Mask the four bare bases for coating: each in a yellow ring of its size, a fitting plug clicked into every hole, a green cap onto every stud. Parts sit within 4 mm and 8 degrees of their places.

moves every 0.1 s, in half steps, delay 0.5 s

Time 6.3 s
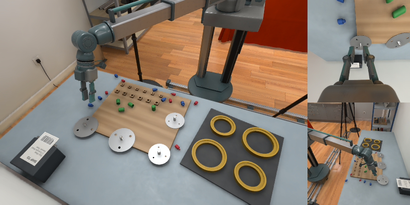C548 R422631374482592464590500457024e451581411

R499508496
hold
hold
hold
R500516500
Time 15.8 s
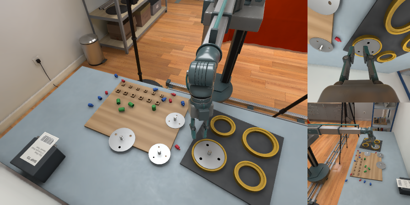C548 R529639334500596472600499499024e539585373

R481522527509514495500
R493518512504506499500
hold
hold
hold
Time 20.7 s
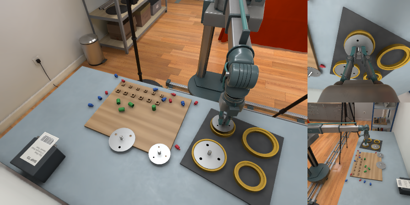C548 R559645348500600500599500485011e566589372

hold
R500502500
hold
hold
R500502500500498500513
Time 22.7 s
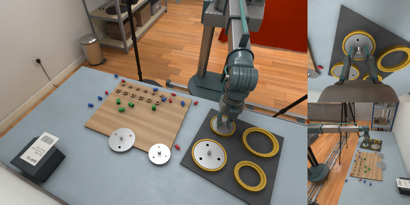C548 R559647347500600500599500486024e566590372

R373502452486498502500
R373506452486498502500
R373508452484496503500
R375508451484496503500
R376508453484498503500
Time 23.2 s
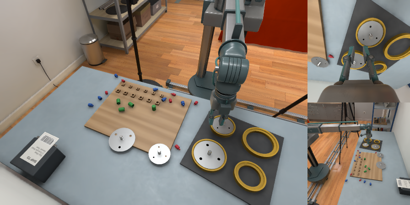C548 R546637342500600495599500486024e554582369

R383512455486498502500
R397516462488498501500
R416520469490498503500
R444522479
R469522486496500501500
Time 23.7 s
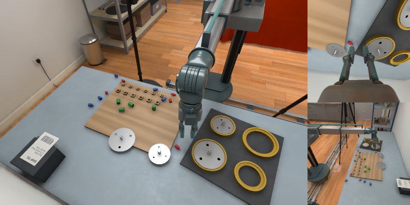C548 R518638331499599484599500489024e529583363

R486516494
hold
hold
hold
hold
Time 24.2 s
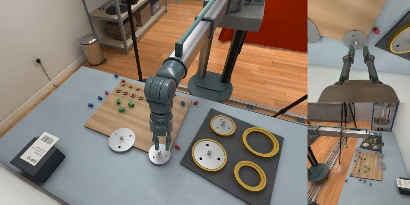C548 R496642323498597476600500490024e509587359

hold
R502500499
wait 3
R500510500
R498520501
R498528501
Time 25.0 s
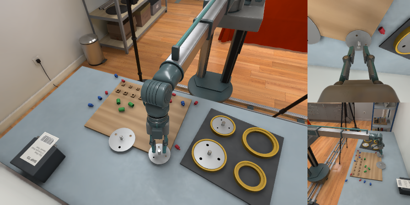C548 R494644322498597475600500490024e508589358

R498526501
R500520500
R500512500
R500506500
hold
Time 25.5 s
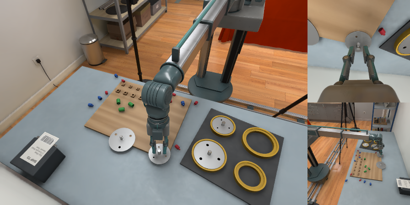C548 R494646322498597475600500490024e508591358

hold
hold
R500500500500500500476
hold
hold
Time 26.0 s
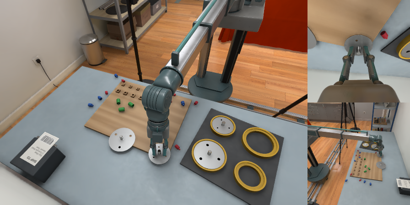C548 R494650322498597475600500490024e508594358

hold
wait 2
R500492500
R500480500
R510464497
R527454492
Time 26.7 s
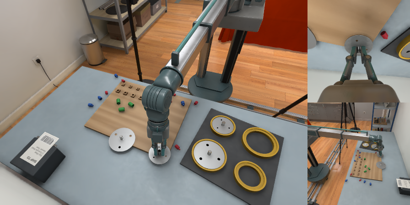C548 R494650322498597475600500490011e508594358

R556454484500502500500
R582462474500504500500
R603474467500506500500
R615484464500506500500
R616492464500506500500
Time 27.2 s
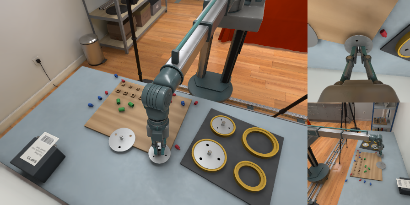C548 R495647322498597475600500490010e508592358

R618496463
R618498463500504500500
R618498463500506500500
R616498462500506500500
R618498461499506498500
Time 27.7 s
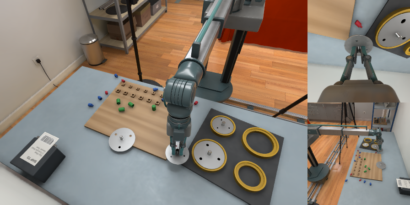C548 R513639316497597475599500487010e525585353

R618500463499506498500
R615502464
R603508467500504500500
R588514472500504500500
R563520479
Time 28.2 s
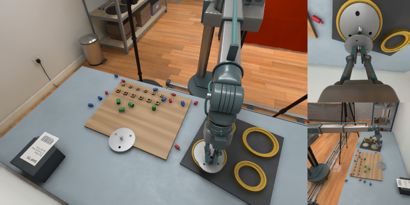C548 R539639308495597475599500483010e549585346

R535524490
R515520495
R504512499
hold
hold
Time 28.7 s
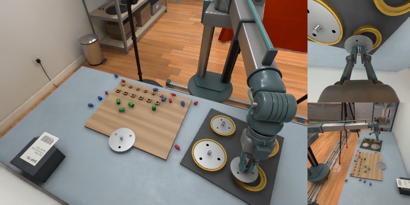C548 R563640300495597475598500479010e572586339

hold
R499506498
R497512497
R497516497
R499516498
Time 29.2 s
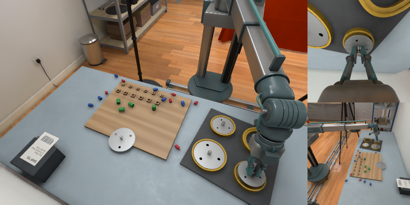C548 R568644299495597475598500478010e576589337

R500512500
R501510502
hold
hold
hold
R500502500500500500513
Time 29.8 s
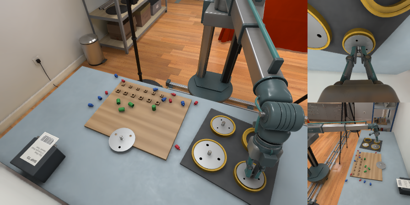C548 R567647298495597475598500478010e575592337

hold
hold
hold
hold
hold
hold
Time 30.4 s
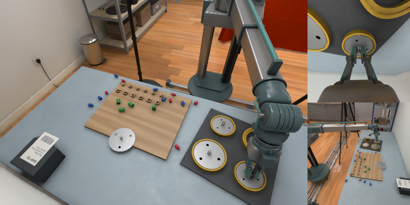C548 R568648298495597475598500478010e575593337

hold
R500486500
R500470500
R494448502
R483438507
R449446519500502500500
R413466532
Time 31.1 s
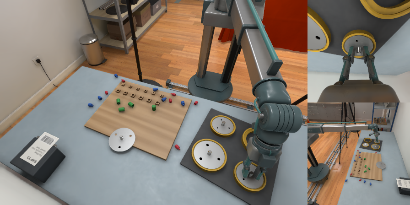C548 R568648298495597475598500478024e575593337

R385486542
R374496546500502500500
R374500548
R374502548
R374504548
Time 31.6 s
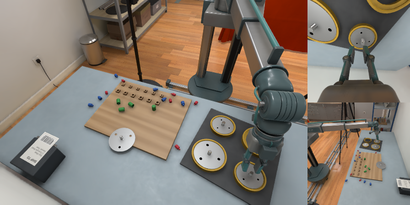C548 R562637300495597475598500478024e572584338

R374504548500502500500
R374504548
R374504548
R374506548499502502500
R374506548
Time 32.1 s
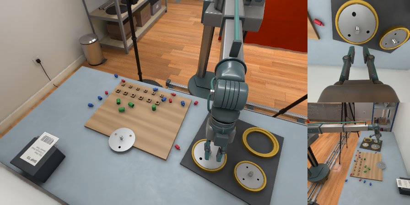C548 R535636311494597475597500477024e549582347

R374504548501504502500
R374504546
R374506546500502500500
R374506548
R378508546500502500500
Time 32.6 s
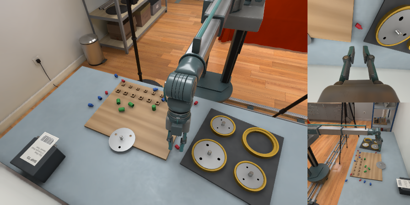C548 R506637321494597475597500476024e523583357

R384510545
R399514538500502500500
R415516531
R444520521
R468522512
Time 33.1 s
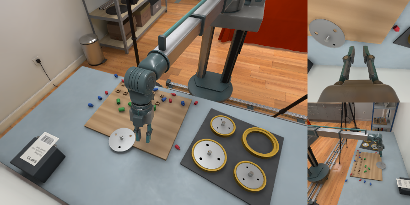C548 R478638332493597475597500474024e498584366

R487516506
R494508502
hold
hold
hold
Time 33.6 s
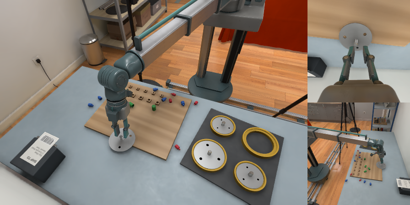C548 R459642339494597475596500473024e478587373

R499510502
R497522503
R497528503
R498528501
R500520500
R500514500
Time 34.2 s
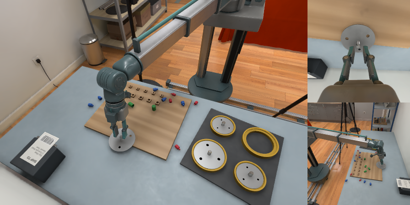C548 R458644339493597475596500473024e477589373

hold
hold
R500500500
hold
hold
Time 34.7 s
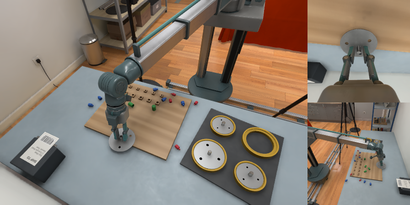C548 R457649340493597475596500473024e476594374

R500500500500500500476
hold
hold
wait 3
R500492500
R502480499
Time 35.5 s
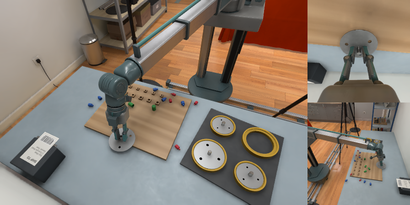C548 R457650340493597475596500473015e476594374

R512462499500504500500
R535452498500508500500
R565452495500514500500
R596462493500518500500
R617472488500524500500
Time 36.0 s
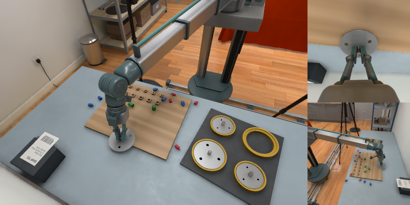C548 R457649339493597475596500473011e476594374

R628484489500526500500
R632492488500528500500
R632498488500528500500
R634498488500528500500
R634498488500526500500
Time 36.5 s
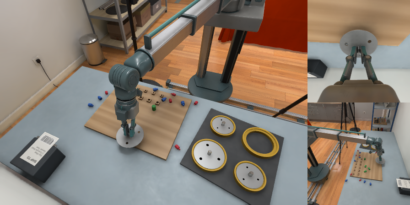C548 R470640338491597476594500465011e486587373

R634498488500526500500
R632498488500526500500
R632498488500528500500
R632498488499528498500
R634498488499528498500
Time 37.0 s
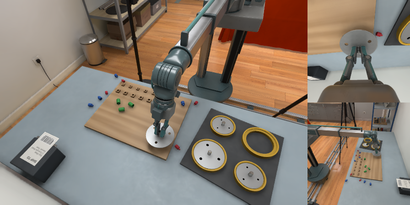C548 R499639336486597478584500445011e516585370

R634498488500526500500
R634498488500526500500
R634498488500526500500
R632498488500528500500
R632498488500528500500
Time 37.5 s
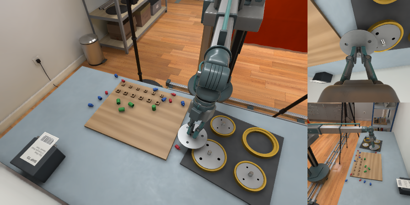C548 R529639333482597482570500429011e545585367

R632500488500528500500
R628502489499526498500
R618508490499524498500
R600512491500520500500
R573518493500514500500
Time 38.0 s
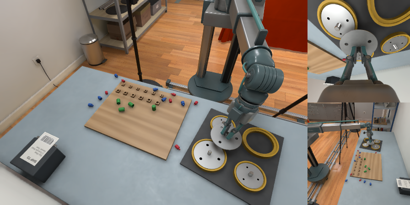C548 R559639330478597486553500415011e574585363

R541524496500508500500
R516522499
R504514499
R502504499
hold
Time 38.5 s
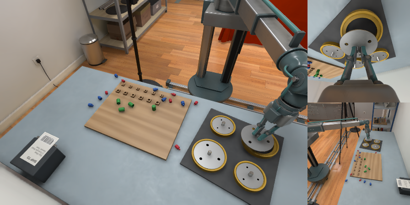C548 R585641328476597490537500407011e599586359

hold
R501504502
R501510502
R501514502
R501512502
R501510502
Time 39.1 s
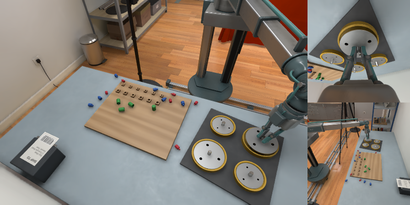C548 R589644328476597491535500406011e604590358

R500508500
hold
hold
hold
R500500500500502500513
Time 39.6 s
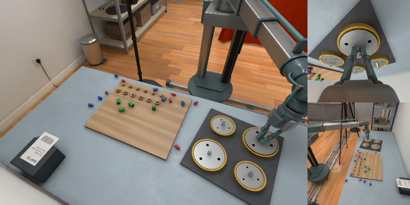C548 R589647328476597491535500406011e604592358

hold
R500500500500500500500
hold
hold
hold
R500488500
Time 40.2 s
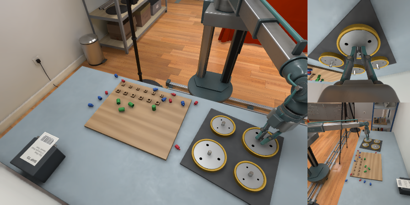C548 R589648328476597491534500406011e604593358

R499472502
R493452506500496500500
R486444515500492500500
R458454535499476502500
R432472560499462502500
R412488576499450502500
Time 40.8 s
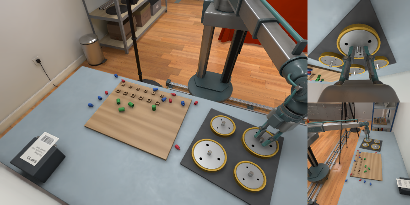C548 R589647328476597491534500406024e604592358

R407496582499446502500
R407500582497444503500
R407502582497446503500
R405504582497446503500
R405504582499446502500
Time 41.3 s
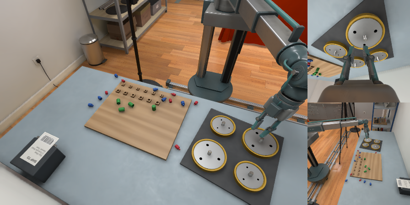C548 R582638333476596488546500411024e599584365

R405504582499444502500
R405504582497444503500
R405506582497446503500
R407508580496446501500
R408510577496446501500
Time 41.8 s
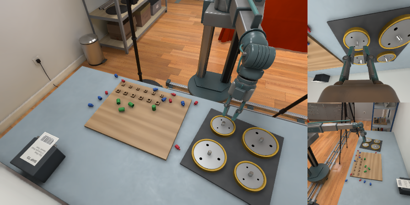C548 R561637352482596477578500438024e578584389

R411514574496448501500
R424520566498456501500
R441526553498466501500
R462530532500478500500
R480528516500488500500
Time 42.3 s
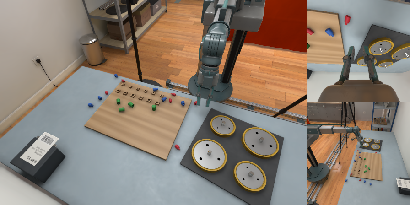C548 R540639370492595469597500475024e554586411

R492520507
hold
hold
hold
R501510498
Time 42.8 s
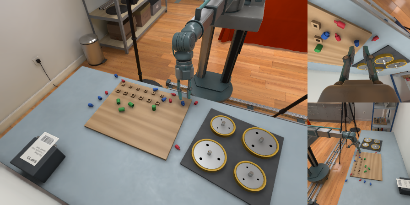C548 R524643383503594466600500507024e536590424

R501518496
R501524496
R499522496
R500516500
R500510500
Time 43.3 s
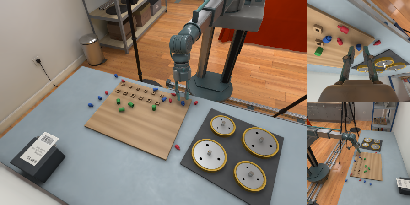C548 R523646384503594466600500509024e535592425

R500506500
hold
hold
hold
R500500500500500500476
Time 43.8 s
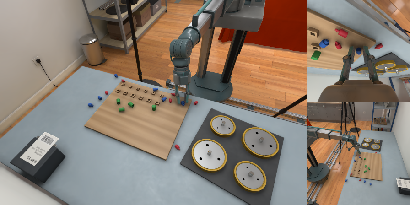C548 R523650384503594466600500509024e535596424

hold
hold
hold
hold
hold
R500494500
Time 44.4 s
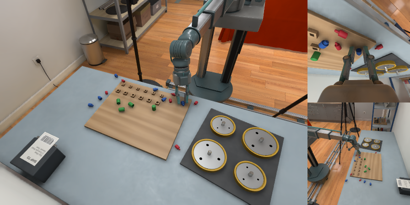C548 R523651384503594466600500509019e535597424

R500480500
R503468491507494502500
R507464473520484504500
R512468450535472506500
R518474432549462511500
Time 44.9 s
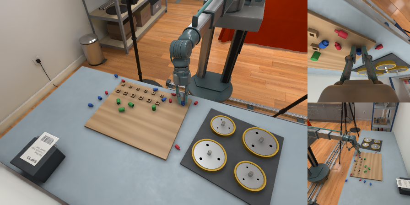C548 R523651384503594466600500509014e535597424

R521480423555458515500
R524482418558456518500
R524486418557454523500
R526488417556454527500
R526490419553454532500
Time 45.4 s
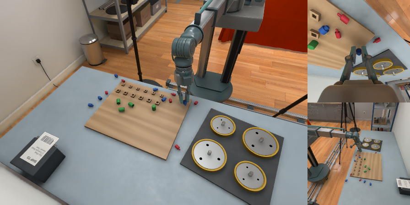C548 R525644378504598480598501520014e535590415

R529492421551454537500
R529492421547452540500
R529492421544452543500
R529492423541454546500
R528494425538454549500
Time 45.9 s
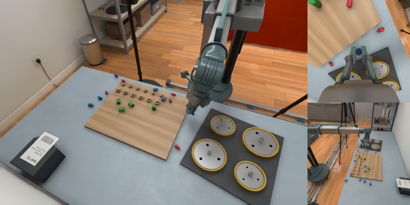C548 R530641360486597522585500553014e545586375

R527496428534454551500
R527500429530454552500
R525504436523458550500
R521510444517464545500
R513516461512472534500
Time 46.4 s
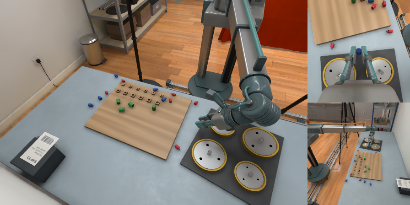C548 R536639342446574540560500580014e570595346

R506524477506484519500
R503522491
R501516498501498502500
hold
hold
